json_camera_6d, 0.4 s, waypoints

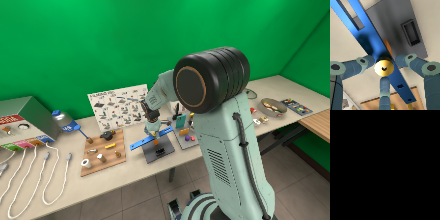R -65 153 696, 1 71 71, -54 60 -59, 39, tips 0 -27 146, 24 13 147, -24 14 147. Base. Head -19 46. Camera 1520, 0 -70 -72
{"arm": {"position": [-0.065, 0.153, 0.696], "rotation": [0.840, 0.381, -0.388, -0.543, 0.598, -0.590], "gripper": 0.039, "thumb": [0.000, -0.027, 0.146], "index": [0.024, 0.013, 0.147], "middle": [-0.024, 0.014, 0.147]}, "base": [0.000, 0.000, 0.000], "head": [-0.329, 0.798]}

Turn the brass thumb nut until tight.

{"arm": {"position": [-0.065, 0.153, 0.698], "rotation": [0.951, -0.224, 0.213, 0.309, 0.671, -0.674], "gripper": 0.037, "thumb": [0.000, -0.025, 0.147], "index": [0.021, 0.012, 0.147], "middle": [-0.021, 0.012, 0.147]}, "base": [0.000, 0.000, 0.000], "head": [-0.321, 0.798]}
